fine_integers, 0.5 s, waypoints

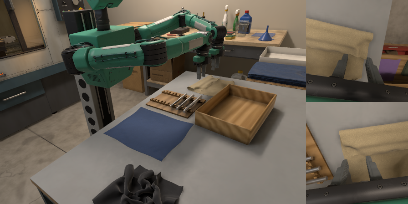R 563 180 88, 0 -1 -100, 24 97 -1, 39. L 602 347 89, 1 0 -100, 24 97 0, 40. Base. Camera 858 -877 514, -45 76 -48, 87 48 -6
56271,18015,8757,3841,31121,-196,3931,60225,34723,8870,3799,31123,-3,3975,0,0,0

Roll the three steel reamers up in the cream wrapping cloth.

66402,14253,7754,3836,31101,-191,3931,70920,33110,7806,3803,31103,4,3975,-12,22,0
